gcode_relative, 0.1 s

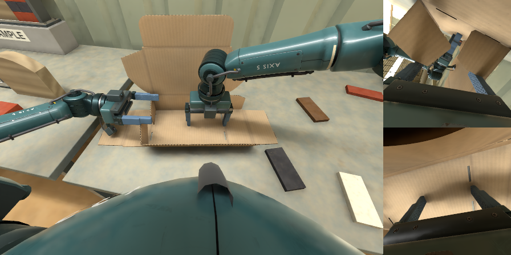R 448 -6 866, 8 1 -100, 10 -100 0, 109. L 420 160 942, 10 -99 -6, 98 11 -18, 110. Base. Head 6 51. Camera 104 8 1257, 63 7 -78, 11 -99 0

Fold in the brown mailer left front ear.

T1 G91 G1 X0.0 Y0.0 Z0.0 A0.0 B0.0 C0.0 S109.7
T2 G91 G1 X0.0 Y0.0 Z0.0 A0.0 B0.0 C0.0 S109.6
